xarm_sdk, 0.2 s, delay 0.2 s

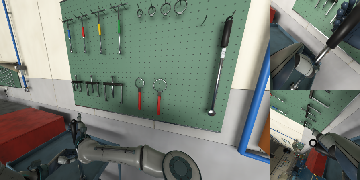R 576 365 1172, 6 98 19, 99 -5 -9, 0, tips 65 96 80, 22 58 100, 5 59 104, -12 56 100, -30 54 88. L 571 312 990, 36 -90 -25, -93 -37 1, 8, tips 15 -35 121, 19 -59 122, 5 -58 123, -12 -60 119, -28 -58 108. Camera 144 0 1460, 98 -1 -21, -1 -100 0
right.set_servo_cartesian([576.4, 364.7, 1171.6, -26.0, -77.7, -67.2])
right.set_gripper_position(0)
right.move_thumb(64.8, 95.7, 79.6)
right.move_index(21.8, 58.4, 99.7)
right.move_middle(5.0, 59.0, 104.1)
right.move_ring(-11.8, 55.7, 100.5)
right.move_little(-29.5, 54.3, 87.9)
left.set_servo_cartesian([571.0, 312.2, 990.2, 177.0, -75.3, -65.3])
left.set_gripper_position(77)
left.move_thumb(15.5, -35.2, 120.9)
left.move_index(19.4, -59.1, 122.0)
left.move_middle(4.9, -58.3, 122.8)
left.move_ring(-12.3, -60.2, 119.0)
left.move_little(-27.7, -57.9, 107.6)

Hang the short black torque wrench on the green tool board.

right.set_servo_cartesian([575.1, 364.4, 1169.7, -25.1, -77.1, -68.2])
right.move_thumb(64.8, 95.7, 79.5)
right.move_index(23.3, 83.4, 109.0)
right.move_middle(5.0, 87.3, 115.0)
right.move_ring(-13.7, 81.8, 110.4)
right.move_little(-32.1, 73.2, 95.6)
left.set_servo_cartesian([570.8, 311.7, 990.3, 176.6, -75.3, -64.9])
left.set_gripper_position(0)
left.move_thumb(20.4, -71.2, 100.3)
left.move_index(20.3, -40.6, 114.9)
left.move_middle(5.0, -45.3, 116.7)
left.move_ring(-12.2, -55.1, 116.9)
left.move_little(-27.7, -57.1, 107.5)
